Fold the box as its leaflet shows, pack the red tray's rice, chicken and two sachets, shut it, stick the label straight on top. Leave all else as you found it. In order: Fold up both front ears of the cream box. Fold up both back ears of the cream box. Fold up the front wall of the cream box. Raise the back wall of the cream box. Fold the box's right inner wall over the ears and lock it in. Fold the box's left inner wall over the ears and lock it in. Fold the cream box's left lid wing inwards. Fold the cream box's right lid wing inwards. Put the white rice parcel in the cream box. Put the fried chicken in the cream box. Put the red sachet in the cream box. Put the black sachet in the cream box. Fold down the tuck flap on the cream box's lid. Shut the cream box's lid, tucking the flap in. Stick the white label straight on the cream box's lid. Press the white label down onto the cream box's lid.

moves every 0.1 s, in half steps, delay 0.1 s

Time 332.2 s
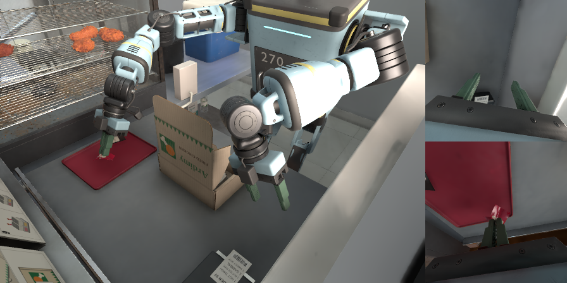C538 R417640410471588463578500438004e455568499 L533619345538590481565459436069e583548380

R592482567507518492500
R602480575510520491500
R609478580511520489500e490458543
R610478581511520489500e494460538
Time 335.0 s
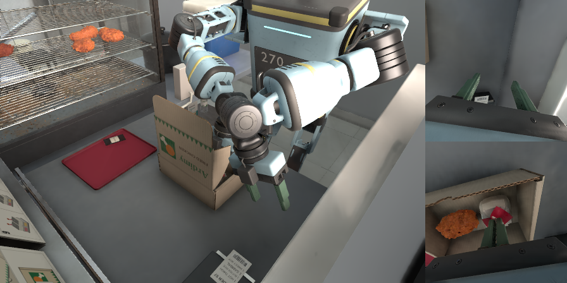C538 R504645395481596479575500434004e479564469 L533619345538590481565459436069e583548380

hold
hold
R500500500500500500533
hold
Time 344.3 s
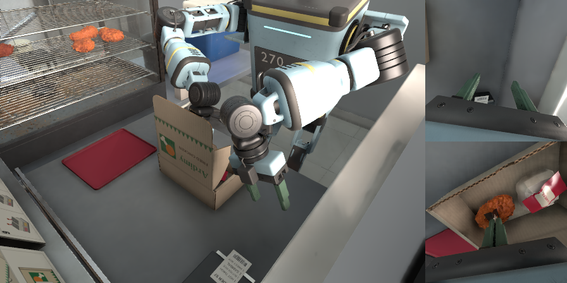C538 R484644410479597484560500420003e464562483 L533619345538590481565459436069e583548380

R500500500500500500497
hold
hold
R500500500500500500505
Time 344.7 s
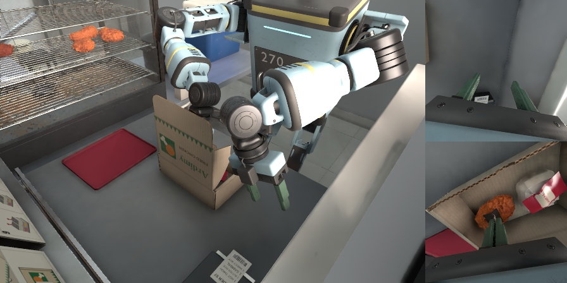C538 R484644410479597485560500420002e464562483 L533619345538590481565459436069e583548380

hold
R500500500500500500497
R500500500500500500524 L500500500500500500460
L500500500500500500460
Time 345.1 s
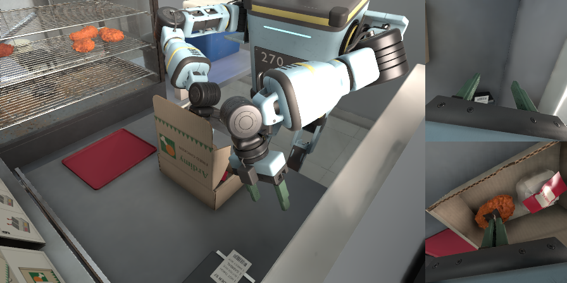C538 R484644410479597484560500420002e464562483 L533619345538590481565459436069e583548380

L500500500500500500460
L500500500500500500460
L500500500500500500462
hold
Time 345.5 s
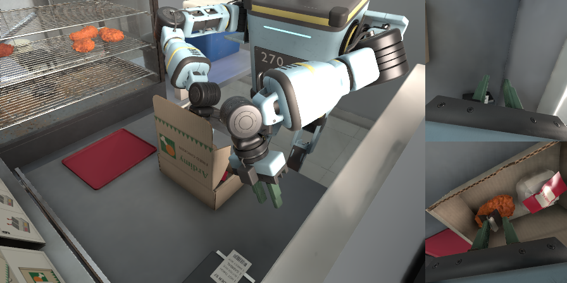C538 R484644410479597484560500420028e464562483 L533619345538590481565459436024e583548380

hold
hold
R500496500498502499500
R507458505497510497500
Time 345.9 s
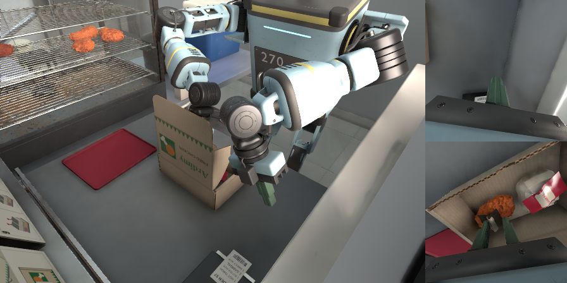C538 R484644410479597484560500420028e464562483 L533619345538590481565459436000e583548380

R514414509497520492500e492448516 L502502505
R518398509492538486500e493442519 L519510539500500496500
R518408503490554481500 L538520581501502492500
R517412500488564476500 L550524605502502490500
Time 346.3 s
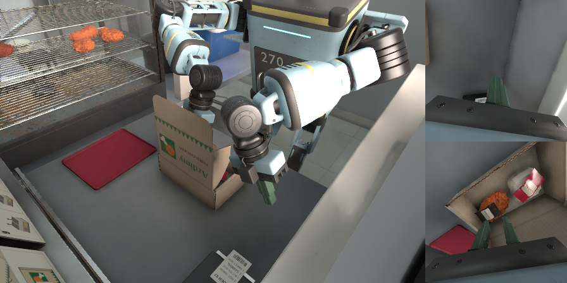C538 R486630411482597484547494412028e463554486 L535620348539590481564458436000e584547380

R518408498486568475500 L553528612502500488500
R511404494488570476500 L548528617502500488500e509486499
R501404485490568477500 L539530617502502490500e491488507
R483402472493564478500 L498530602499500513500e494496504
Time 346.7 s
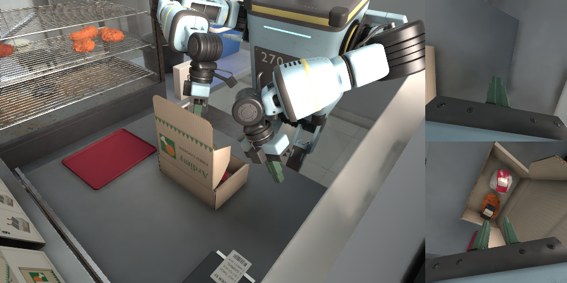C538 R489610411490598482497481402028e462546490 L546625371546587481560454435000e590543378

R467400457495562479500 L444528579501498543500e505500498
R457398449499560480500 L407528563499498564500e508500497
R455404449501558481500 L394530558500498568500
R469428464498540489500 L420518542500500549500
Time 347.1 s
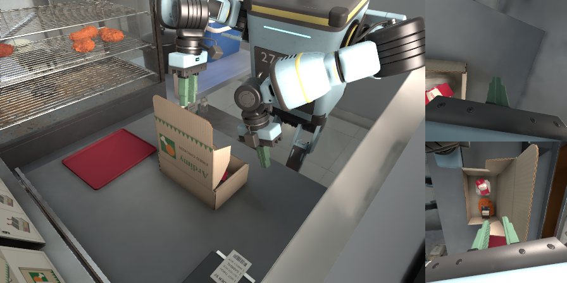C538 R483589403497598482450483415028e466539487 L538632390523595480570469435000e590543378

R487472484 L462506520502500524500
L490500505
R498500499500500500500 L498500499
hold
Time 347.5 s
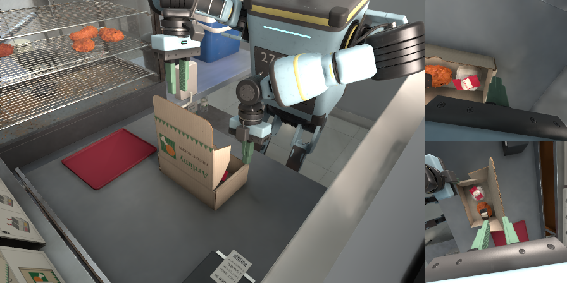C538 R479579398499598482435486426028e470536483 L527634395501598480575486436000e590544378

hold
hold
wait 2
L500498500
hold
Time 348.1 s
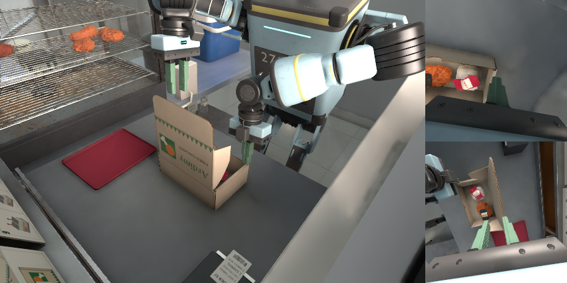C538 R479579398499598482435486426028e470536483 L527634395501598480575486436000e590544378

hold
hold
R485508484500500500472 L498514499
R471516470503502499500 L496528500500502500500
R478522474503500497500 L496532499
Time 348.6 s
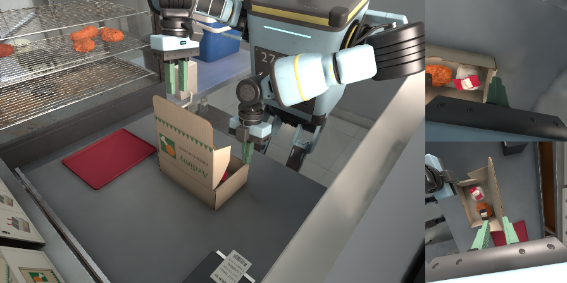C538 R478580397499598482434486426026e471537482 L527634395501598480575486436000e589544378

R491522490503500497500 L499522497
R501518503 L500514500
R504518506
R509514510497500503500
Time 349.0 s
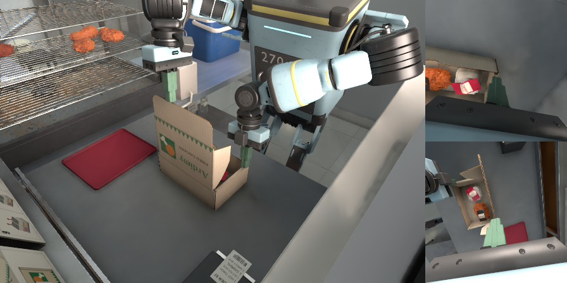C538 R475584394501599484434489426000e473540479 L526638395500598480575486435000e588547378

R517516517496500505500
R524518526495500509500
R529524530494500510500
R528536532494500510500e476490534
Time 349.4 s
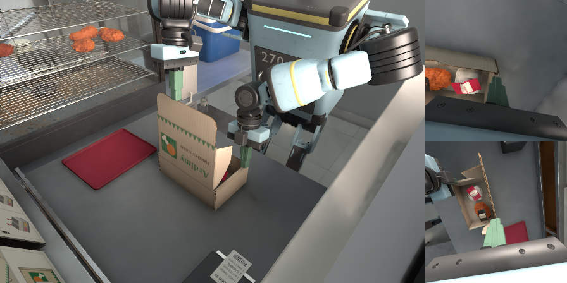C538 R479585398496598480434483427000e469538484 L526638395500598480575486435000e588547378

R527550530494500510500
R520570520493502512500 L501514498501500498500
R511578511492502514500
R505570504492502514500
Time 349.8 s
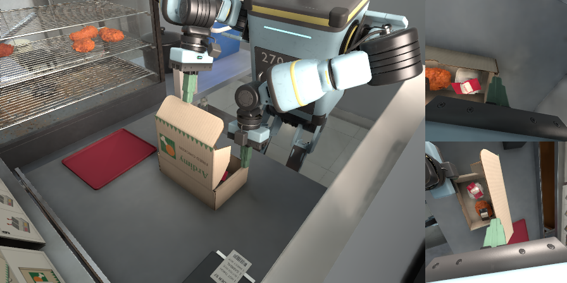C538 R484592404487596475436472428000e465537490 L526638395501598480575486435000e588547378

R499564497491502512500
R490560488491502514500
R483556483490502515500
R486544482491502512500
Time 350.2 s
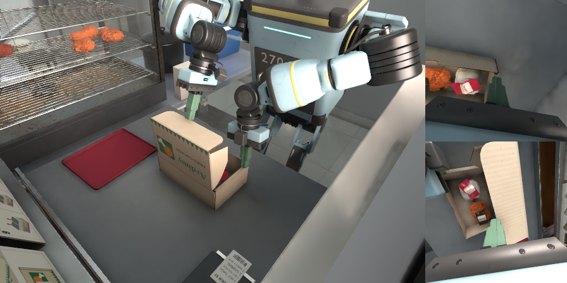C538 R485605404476592469438461431000e464541489 L526638395501598480575486435000e588547378

R489528485495500509500
R491514490498500506500
R495506496
hold
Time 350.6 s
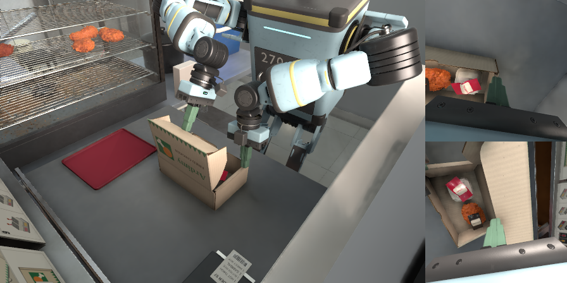C538 R482611402470589465441454433000e465543487 L526638395501598480575486435000e588547378

R499496502501500498500
R515468516505500491500
R525434529513500483500 L506508496501500498500
R514410518519498479500 L525484486501500485500
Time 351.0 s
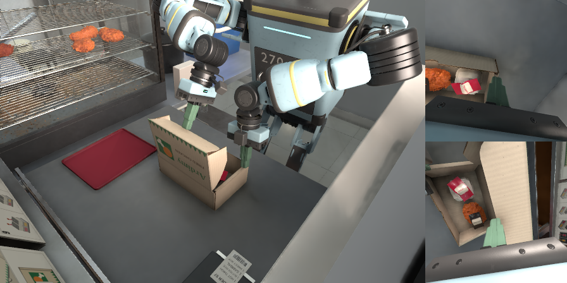C538 R484609403472590467440456433000e464542488 L526638395501598480575486435000e588547378

R498408495519498477500 L550460474501500470500
R481430465517498479500 L567456464500500460500e509470505
R471462446516498480500 L577470461501500453500e500480506
R472484451512498485500 L574480451501500451500
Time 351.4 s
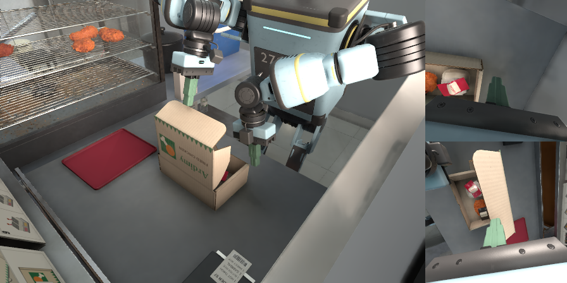C538 R484591403486597478435475428000e467537487 L536632390519596480571472435000e590543378

R486498475507500492500 L564480439502502456500
R496496494 L534472423501500470500
L494474410499498491500
L463478400498500506500
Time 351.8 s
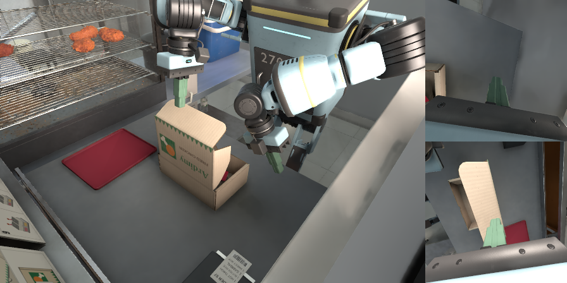C538 R480589396493599484434484426000e471539481 L548626377546587481559454434000e590542378

L452478396498500510500e485510505
L450478395498500512500e476514508
L450476395498500512500e468522511
L462482419496500509500
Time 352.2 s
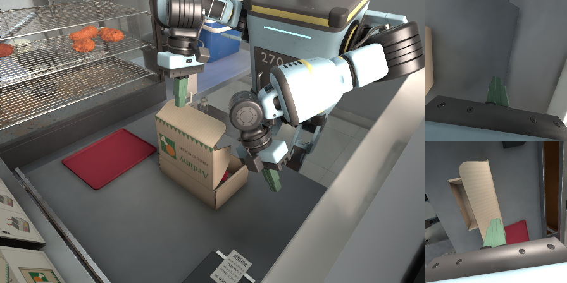C538 R480589396493598484434484426000e471539481 L539621356542589481562457435000e587545379

L481492461
hold
R500500500 L498500499499500502500
hold
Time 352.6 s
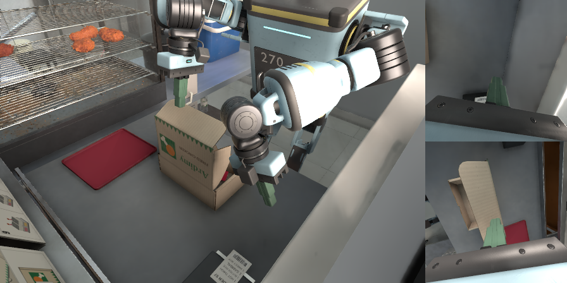C538 R480589396493598484434484426000e471539481 L534619345538590481564459435000e583548380

hold
L500502500
L500502500
L500502500
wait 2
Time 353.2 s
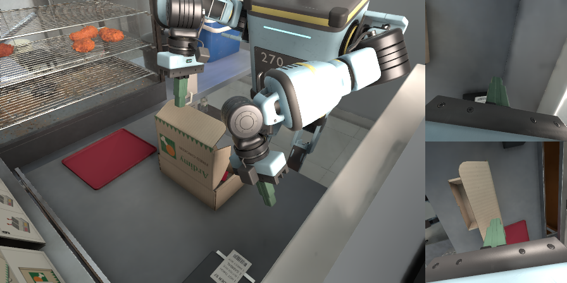C538 R480589396493598484434484426000e471539481 L534619345537591481565459435000e584548380

hold
R499502497501500498540 L500502500
R496504494503500497540
R495506492503498497540
R497510492503498497540
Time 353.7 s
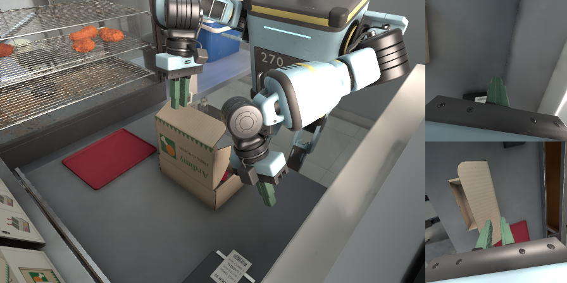C538 R479589395495599486434486426025e472540480 L533619345538591481565459435000e583548380

R501532498508500501528
R508554507514502503500
R515560516513502499500
R520554525511500494500
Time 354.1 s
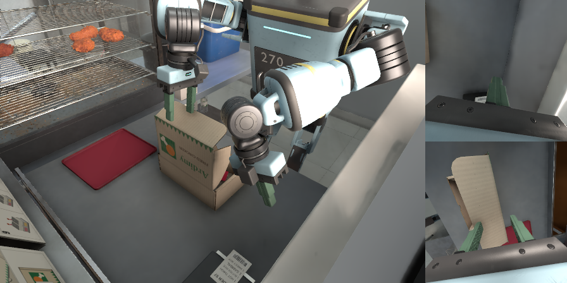C538 R480597396494600493434491425060e474543477 L534619345538591481565459435000e583548380

R531562537510500491500e481522510
R540570545510500491500e479520516
R540578545
R533578538499500502500
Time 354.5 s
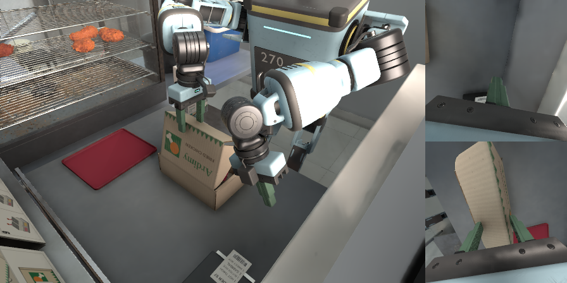C538 R488610404501600500434500425060e470548478 L534619345537591481565459435000e583548380

R527572532485500516500
R523562528470500527497
R519556524461500534509
R516554521459500536500
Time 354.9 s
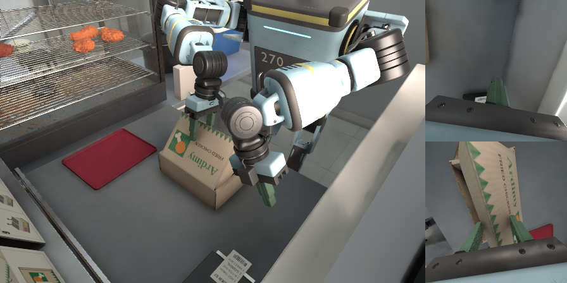C538 R494624411487598485435480426059e465550484 L534619345538591481565459435000e583548380

R511548515462500533500
R511540511472500523500 L498500499
R512528513500500500500
R516516519528500477500
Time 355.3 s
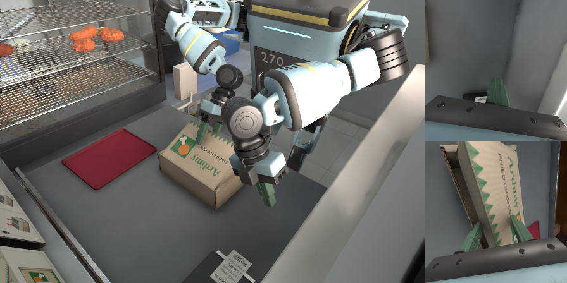C538 R497634415468587463442451434061e465550484 L533619345538591481565459435000e583548380

R513512516539502466500
R511518511540500464500
R509522505534500468500
R505522504527500474500
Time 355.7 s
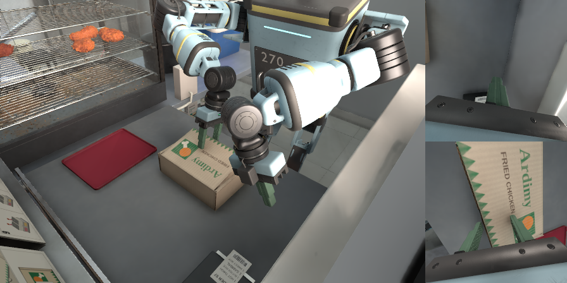C538 R499637417490599488435484426060e464554484 L533619345538591481565459435000e583548380

R502520501519500484500
R500516500512500490500
R500510500
hold
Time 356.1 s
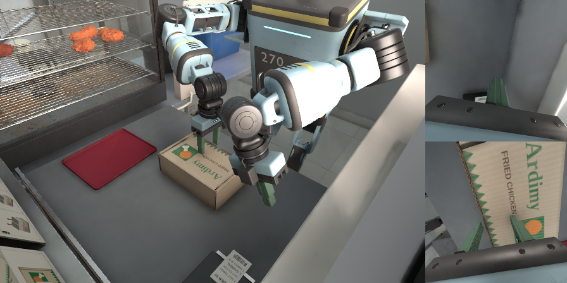C538 R499640418501600500434501425060e465559482 L533619345537591481565459435000e583548380

hold
R490468503500492500500e495476509 L488506491491480518540
R477436504500480500500e488460519 L478510485481460538500
R453440506500460500500e479472533 L477508483477452545500
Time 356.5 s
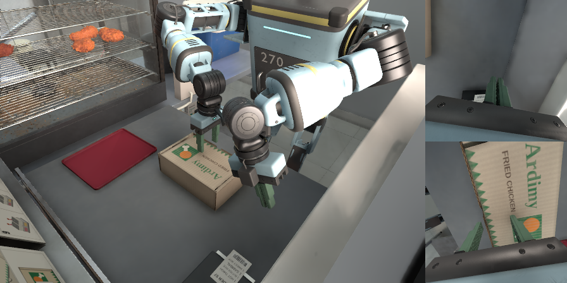C538 R498636418500600500437500422060e465558483 L532620344532593480574463444011e584548380

R435476514502440501500e476494536 L476510484477450545500
R421494515500430500500 L474512484478450545500
R417496515500428500500 L474510484478452547500e539502483
R419496516500428500500 L476510484476452546500e536508484
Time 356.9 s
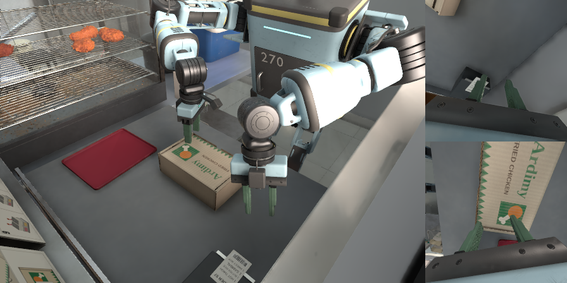C538 R484630421501600500476500403060e460555490 L527622341509595471597485481040e592546376

R421496515500428500500 L476512484476450546500
R420498514502428501500 L476512484478450545500
R418496514502428501500 L476512484478452545500
R418496514500428500500 L479514483477452545500e505526493
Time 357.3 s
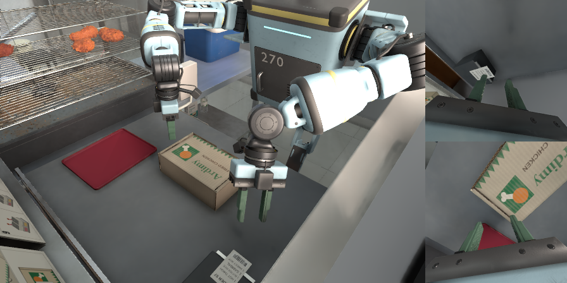C538 R467629424501600501528500404060e456557497 L521624337491589455597518517040e597547374

R426496515500432500500 L481516482477450545500e503538493
R454500508499458502500 L486520482478450547500e491536496
R484500502499484502500 L489522483476450546500e485534501
L494522483477450545500e480540503
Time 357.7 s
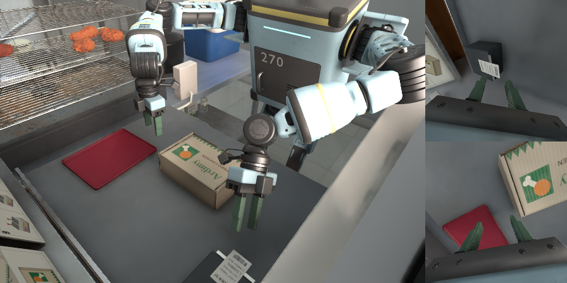C538 R454629426501600500562500422060e453558501 L518628333484575436574553542040e597553373

L496524483479454543500e474544505
L495512490485472528500
L500504496494490510500
L500500500
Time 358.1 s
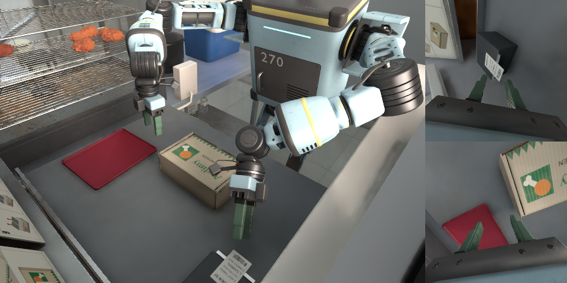C538 R454628426500600500563500422060e453558502 L517632331486562423545574550040e593561374

hold
hold
hold
L497508490
L497514480500498500500
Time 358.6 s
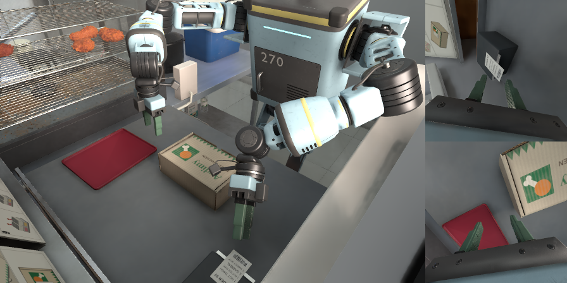C538 R454629426500600500562500422060e453558502 L517632331486562423545574550040e593561374

L497518475
L494516476
L494514476500498500500
L495514479
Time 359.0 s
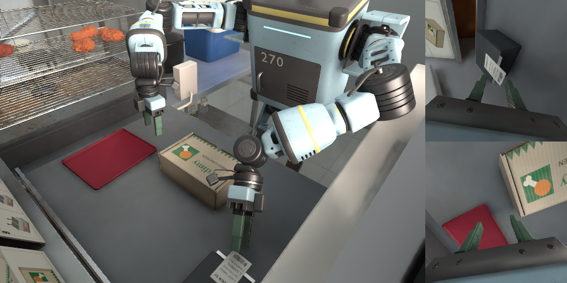C538 R454629426500600500562500422060e453558502 L515636325487562423545574551040e591564375

L499510487
hold
hold
hold
hold
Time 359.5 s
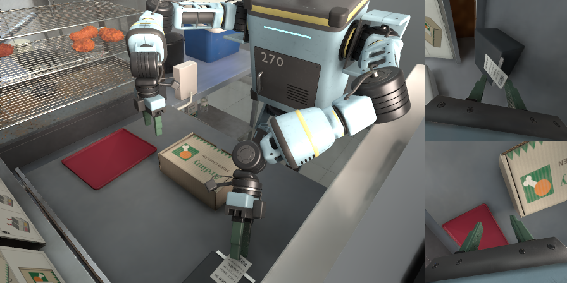C538 R454629426500600500562500422060e453558502 L515637323487562422544573551040e590566375

hold
hold
L500498500
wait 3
L500500500500500500460
hold
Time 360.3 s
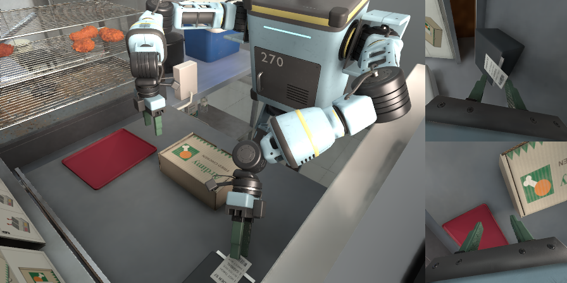C538 R454629426500600500562500422060e453558502 L515637323487562422544573551040e590566375

hold
hold
hold
hold
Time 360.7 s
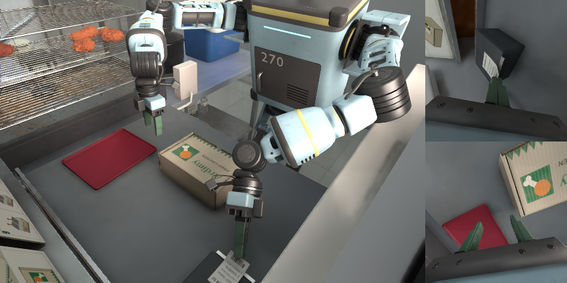C538 R454629426500600500562500422060e453558502 L515637323487562422544574551000e590566375

hold
hold
hold
L501494503
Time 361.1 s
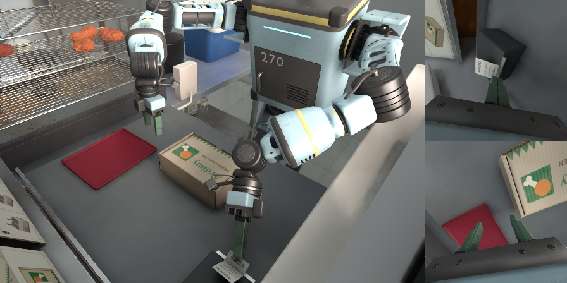C538 R454629426500600500562500422060e453558502 L515636323487561422544574551000e590566375

L501480503
L501458503
L502442507
L503436510
